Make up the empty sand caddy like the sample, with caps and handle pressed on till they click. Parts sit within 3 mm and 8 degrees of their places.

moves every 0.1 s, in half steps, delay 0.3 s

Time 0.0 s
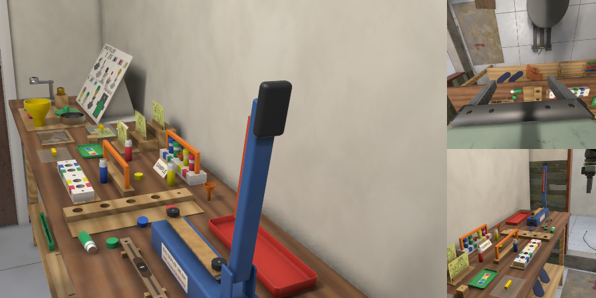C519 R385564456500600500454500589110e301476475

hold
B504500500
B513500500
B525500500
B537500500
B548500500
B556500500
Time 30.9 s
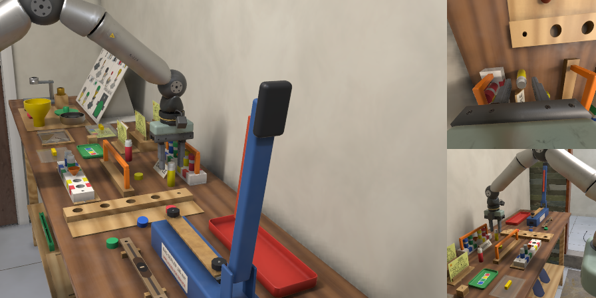C519 R472621553500600500411500454043e402512523

hold
R500498500500500500475
hold
hold
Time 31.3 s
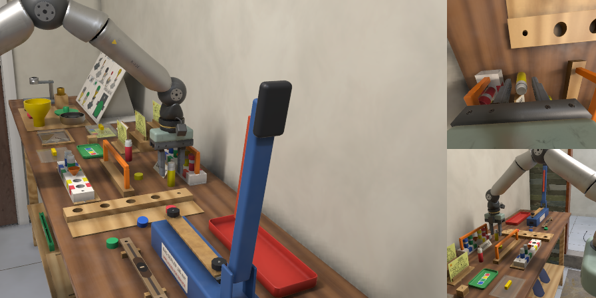C519 R472624553500600500411500454043e404514524

hold
R502496500
R500478500500500500496
R498454500
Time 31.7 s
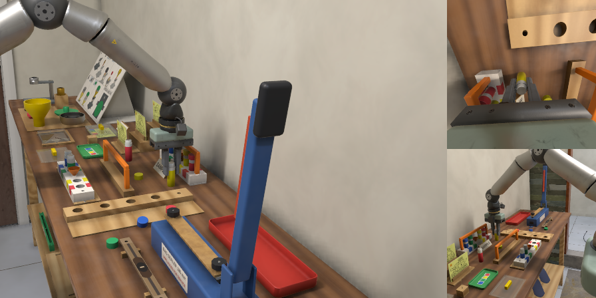C519 R472624553500600500411500454021e404514524

R488430497
R476416493
R452420488
R429436483
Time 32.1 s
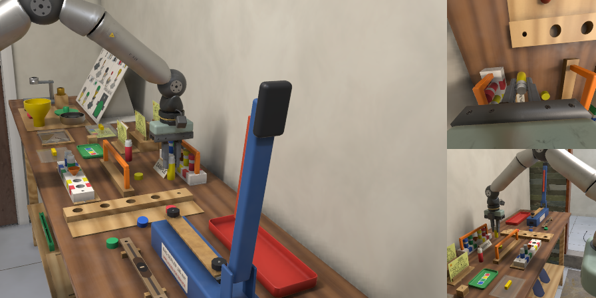C519 R472617553500600500411500454021e402511523

R413456478
R407470478
R403482476
R401490476
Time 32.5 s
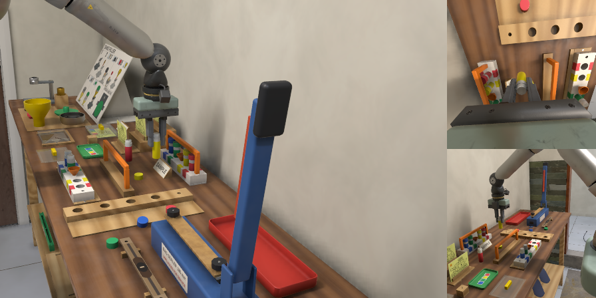C519 R460602550501600500411501454021e391497520

R401496476
R401502476
R403514476
R407526478
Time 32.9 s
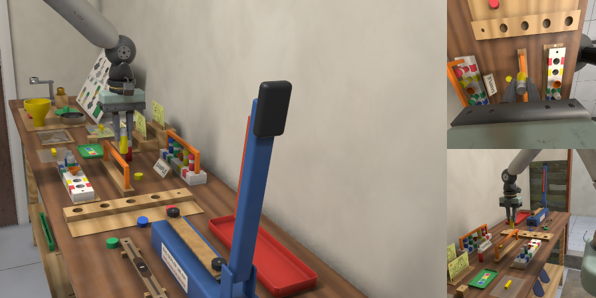C519 R438598545501600500411501454021e375485516

R423546481
R441562485
R466562493
R486548497
